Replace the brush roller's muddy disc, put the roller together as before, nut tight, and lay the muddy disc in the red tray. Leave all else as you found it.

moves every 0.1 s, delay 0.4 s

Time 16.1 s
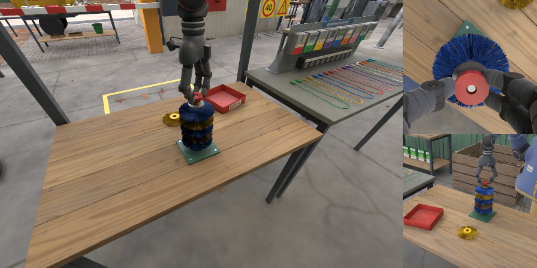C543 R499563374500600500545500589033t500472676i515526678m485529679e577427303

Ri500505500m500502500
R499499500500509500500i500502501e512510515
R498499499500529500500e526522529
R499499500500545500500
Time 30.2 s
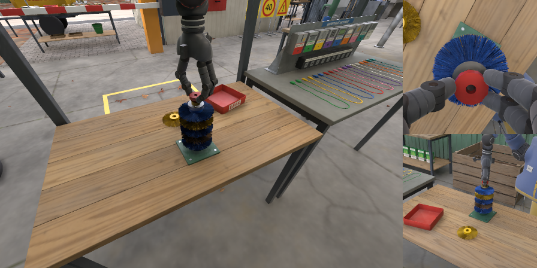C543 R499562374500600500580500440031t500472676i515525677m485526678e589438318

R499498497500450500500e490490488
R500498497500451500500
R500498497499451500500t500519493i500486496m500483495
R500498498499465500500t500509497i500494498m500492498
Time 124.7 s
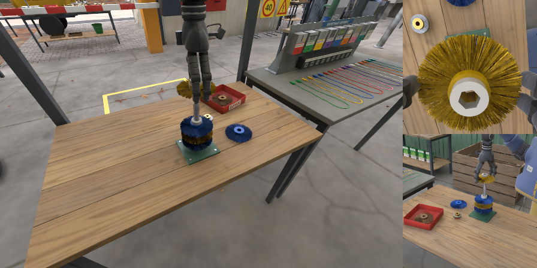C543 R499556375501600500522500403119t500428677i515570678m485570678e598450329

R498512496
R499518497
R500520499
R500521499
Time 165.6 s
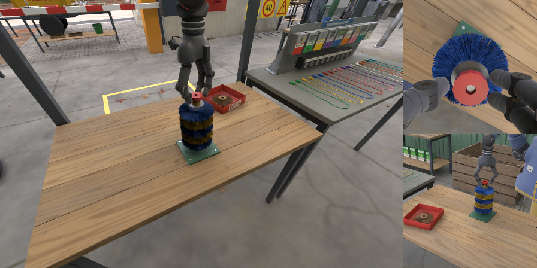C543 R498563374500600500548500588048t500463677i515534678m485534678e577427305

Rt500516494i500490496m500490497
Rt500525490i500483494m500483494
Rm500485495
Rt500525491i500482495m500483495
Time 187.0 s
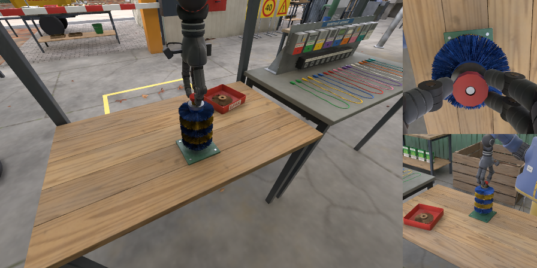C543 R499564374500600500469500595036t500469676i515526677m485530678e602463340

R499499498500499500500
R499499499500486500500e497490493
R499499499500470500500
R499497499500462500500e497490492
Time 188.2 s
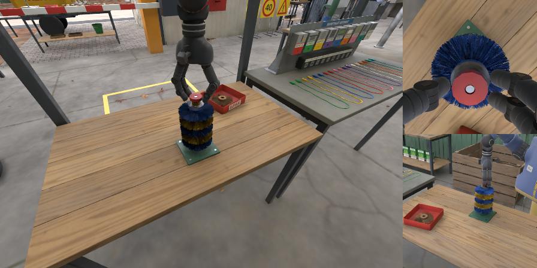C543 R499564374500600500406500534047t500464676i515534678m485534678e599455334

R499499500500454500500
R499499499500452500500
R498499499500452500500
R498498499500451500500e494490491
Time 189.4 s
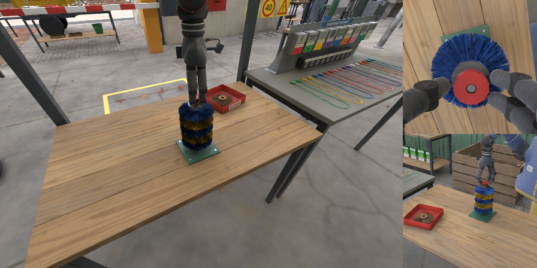C543 R499564374500600500525500403047t500464676i515534678m485534678e593444324

R499499499500452500500
R499499499500452500500e490490489
R499498498500451500500
R499498498501451500500
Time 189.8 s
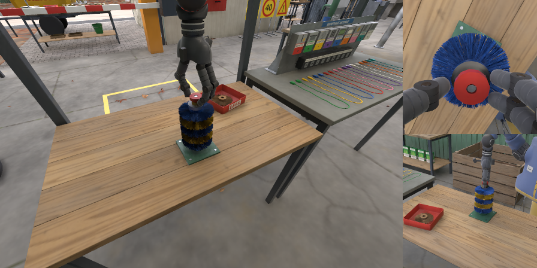C543 R498564374500600500584500445047t500464676i515534678m485534678e589439319

R499498499500451500500e490491489
R500499499500450500500
R500499499500450500500e488490488
R500499498500450500500
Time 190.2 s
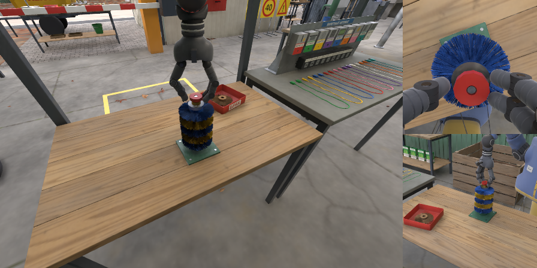C543 R498564374500600500599500516047t500464676i515534678m485534678e584434313

R499498498500454500500t500504500i500496500m500496500
R499499499500471500500t500511500i500489500m500488500
Rt500501500i500499500m500499500e503503504
Rt500505499i500496499m500496499
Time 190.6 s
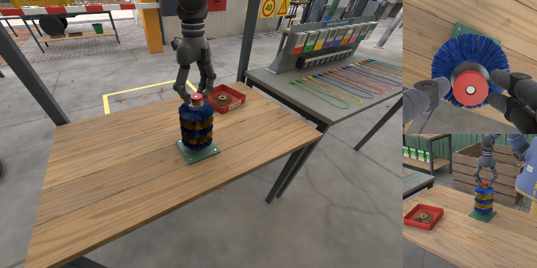C543 R499564374500600500561500579047t500464676i515534678m485534678e579429307

Rt500514495i500491497m500492497
R499499499500500500500t500524492i500483495m500484495
Rt500524491i500485495m500485495
Rt500525491i500483495m500483495
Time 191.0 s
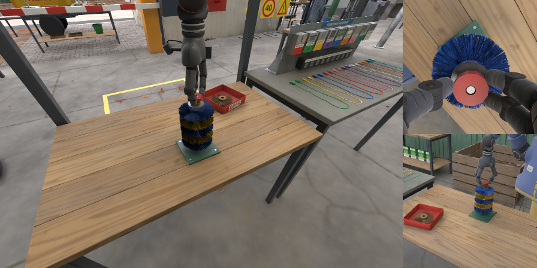C543 R499564374500600500520500598037t500469677i515528678m485528678e577428305

hold
hold
R499499499500522500500e524520527
R499499499500543500500e535531540
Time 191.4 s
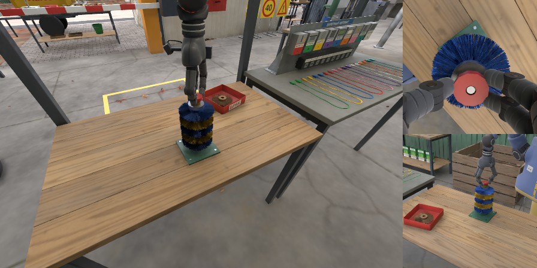C543 R499564374500600500520500598032t500471676i515525677m485526677e578428305

R500499501500550500500
R499499500500551500500
R498499499500550500500
R499499499500549500500e508513514
R499499499500549500500
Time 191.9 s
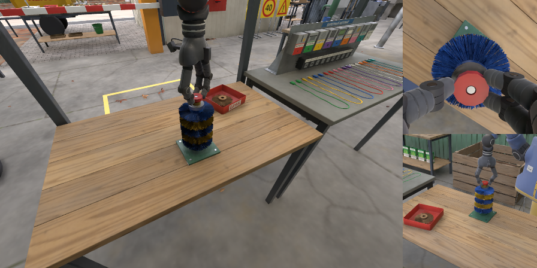C543 R498564374500600500557500582032t500471676i515525677m485526677e586434314

R498499499500549500500
R498499499500548500500e506512512
R498499499500548500500
R498499498500548500500
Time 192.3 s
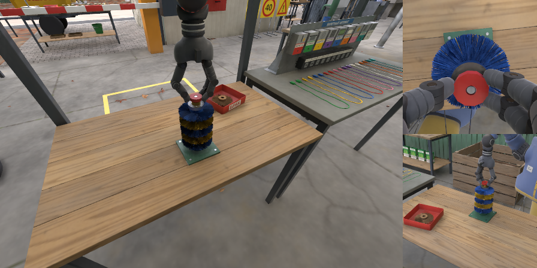C543 R498564374500600500598500521032t500471676i515525677m485526677e591440320

R498499498500548500500e506512512
R498499499500548500500
R498499498500548500500e506512511
R498499498500547500500
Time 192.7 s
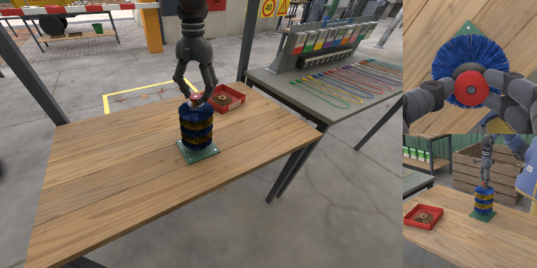C543 R499564375500600500587500450032t500471676i515525678m485526677e594445325

R498499498501546500500e504508507
R498499498501545500500e502503503
R497499498500545500500
R497499499500546500500e504510508
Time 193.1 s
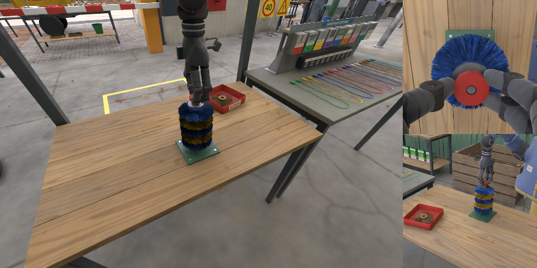C543 R499564375500600500540500408032t500471676i515525678m485526677e596450329

R497499499501547500500
R497499499501548500500e504511509
R497499499500545500500
R497499499500528500500
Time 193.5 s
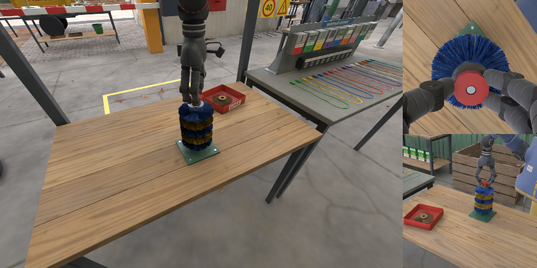C543 R499564374500600500463500407032t500471676i515525678m485526677e598453332

R497499500500510500500
hold
hold
R497499499501520500500e501503503
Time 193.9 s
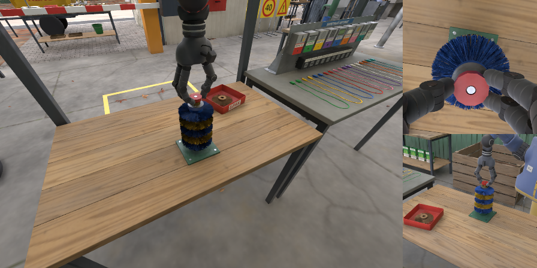C543 R499564374500600500416500445032t500471676i515525677m485526677e599457335

R497499499501541500500
R497499499500548500500e503510508
R497499499500548500500
R497499499501549499500e502511508
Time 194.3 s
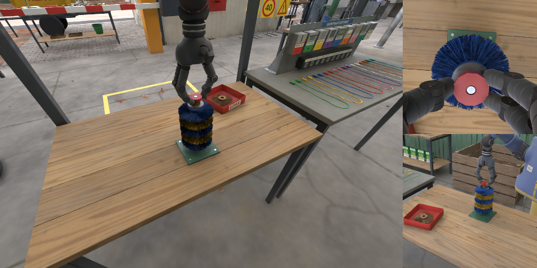C543 R499564374500600500410500456032t500471676i515525677m485526677e600458336

R497499500501549499500e501510507
R497499500500540500500
R499499501500521500500i500487495m500481494
Ri500490496m500480493
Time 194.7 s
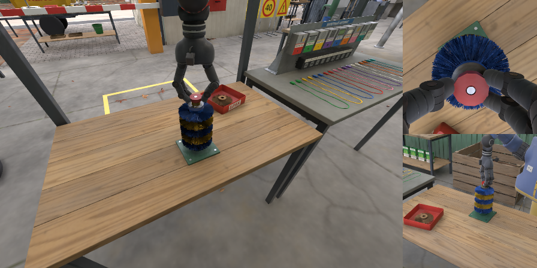C543 R499565374500600500404500527032t500471676i515525677m485526677e601461339

hold
hold
Rt500513496i500495498m500488497e501497498
Rt500501500i500499500m500499500e500493495
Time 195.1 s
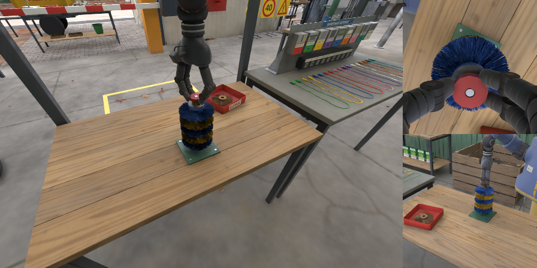C543 R499564373500600500425500566030t500471676i515520676m485528678e602464341

Rt500499500i500501500m500501500
Rt500498500i500502500m500502500
Rt500497500i500503500m500503500
Rt500493500i500510500m500507500
Rt500486500i500519500m500512500
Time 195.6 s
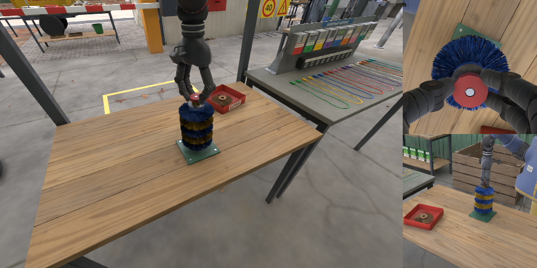C543 R499564374500600500425500566031t500471676i515521677m485528678e601463340

Rt500490500i500520500
Ri500510501
hold
Ri500499500e500497498
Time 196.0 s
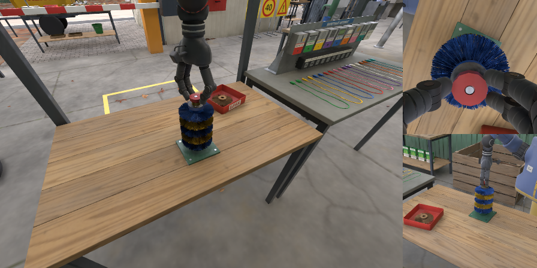C543 R499564374500600500425500567041t500466677i515527677m485532678e601462339

Re499493495
R499495499i500499500e498488490
R499487499e496481484
R501477498e497478479
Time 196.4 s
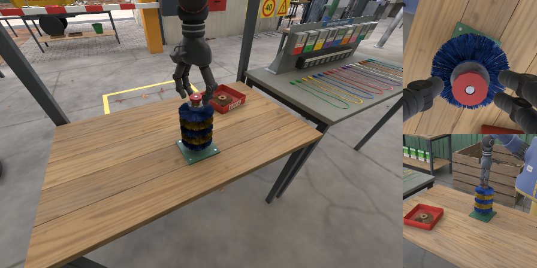C543 R499564374500600500425500567064t500456677i515544678m485542678e601462339

R504468496e502478477
R512465492t500492500i500507500m500508500e509478473
R523467486t500484500i500516500m500516500e520482470
R532472481t500479500i500522500m500522500e530489471
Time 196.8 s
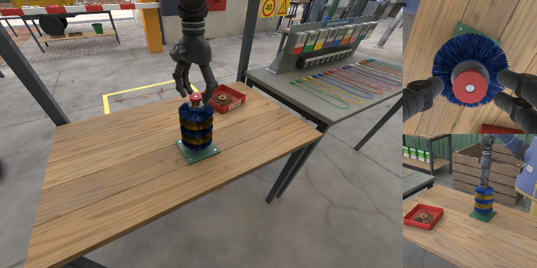C543 R499562374500600500425500566064t500456677i515543678m485542678e599456334

R537478478t500484500e536496473
R535485480e532496474
R526491485e520491474
R514495490i500501500e508489479
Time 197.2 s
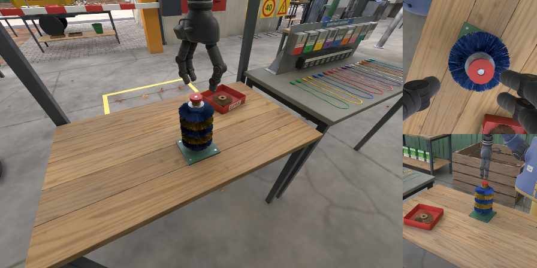C543 R505549371500600500425500567078t500449677i515549678m485549678e604446322

R504498495e502495490
Re501499498
hold
hold
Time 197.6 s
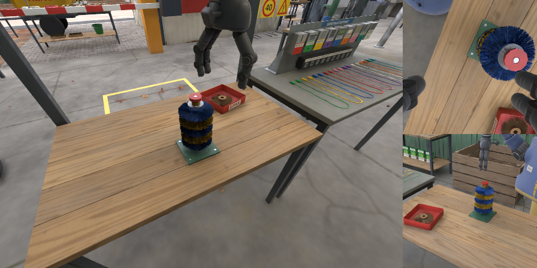C543 R519542363499600501425499566109t500433677i515565678m485565678e616443310

hold
hold
hold
hold
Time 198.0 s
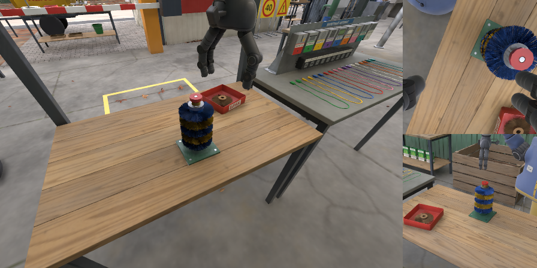C543 R521542362500600500425500566110t500433677i515566678m485565678e617441307

hold
hold
hold
hold
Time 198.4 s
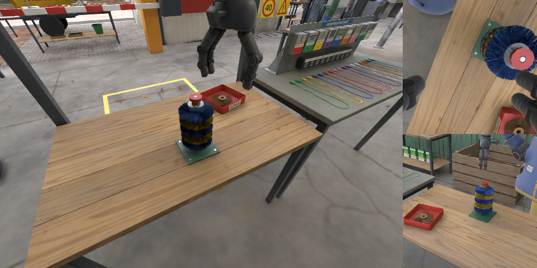C543 R521542362500600500425500566110t500433677i515566678m485565678e617441307

hold
hold
hold
hold
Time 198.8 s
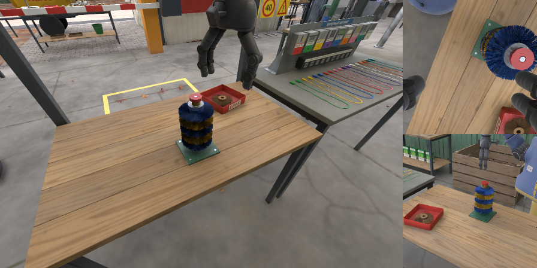C543 R521542362500600500425500566110t500433677i515566678m485565678e617441307

done
